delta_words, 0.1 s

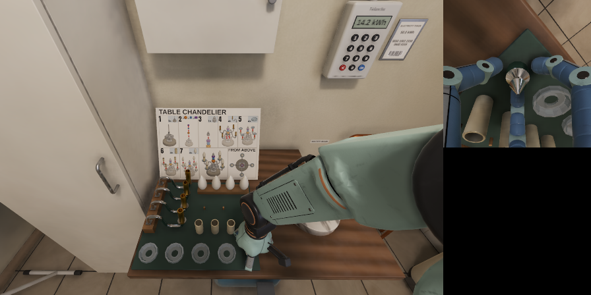R 86 610 219, 0 100 -1, -97 0 -26, 37, tips 0 -27 146, 23 13 146, -23 14 146. Base. Head 0 41. Camera 636, 0 66 75, 100 0 0

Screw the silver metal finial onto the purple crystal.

R right 0 tipaway 0 close 1t500502500i498499500m501499500 B500500500
